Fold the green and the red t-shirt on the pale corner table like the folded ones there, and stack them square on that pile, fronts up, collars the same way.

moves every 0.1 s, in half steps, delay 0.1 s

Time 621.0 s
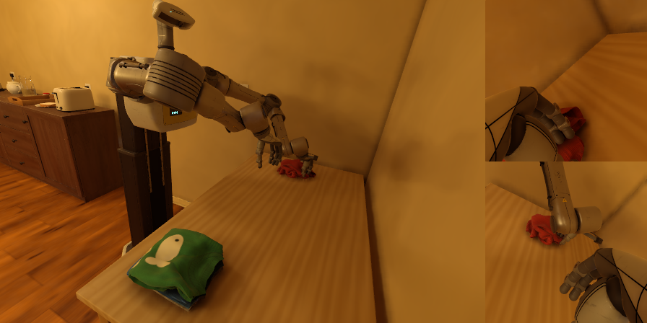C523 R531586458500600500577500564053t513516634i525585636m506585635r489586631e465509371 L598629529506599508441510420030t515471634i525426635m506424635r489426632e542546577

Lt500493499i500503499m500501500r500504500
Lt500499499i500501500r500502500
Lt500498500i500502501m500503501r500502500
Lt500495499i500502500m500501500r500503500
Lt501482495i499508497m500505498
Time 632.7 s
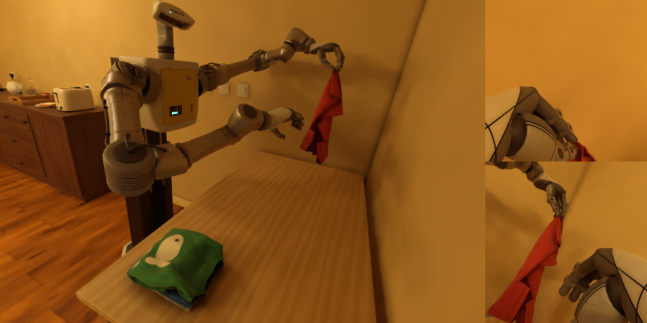C523 R548549454552568552570431520045t514521634i525582635m506582635r489583631e442556366 L597494505538584462425552541000t519450632i524437636m507440635r489445631e523489613

R524476504512512507500t500499500 L498498499505536503500t502477488
R526476503512512507500t500501500r500498500 L495498497503536503500t502477488
R526476503512512507500t500507499i500497500m500498500r500498500e531502521 L495498497502536501500t502477488
R524476504512512507500t500501500i500499500m500499500 L497500497502536501500t502477488
R524476504512512507500i500501500m500500501r500499500 L497500497505536503500t502477488
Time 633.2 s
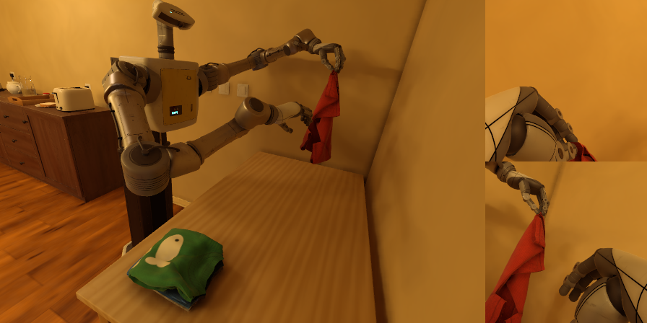C523 R556543455553565554576435505041t514524633i525580635m506582635r489581631e449558370 L597494504523586455441549564000t519450632i524437636m507440635r489445631e521487613

R524478504512512507500t500506499i500496500m500498500r500499500 L495500495505534503500t502477488
R523478502510512508500t500500501i500499500m500499500r500498500 L495498495505532503500t502477488e521500478
R519480503510510506500i500498501m500496500 L495498495502530501500t502477488
R517480502510510506500t500504500i500498500r500498500 L495496495502528501500t502477488
R515484502510510506500t500499500i500499500m500499500 L495500497504524501500t502477488
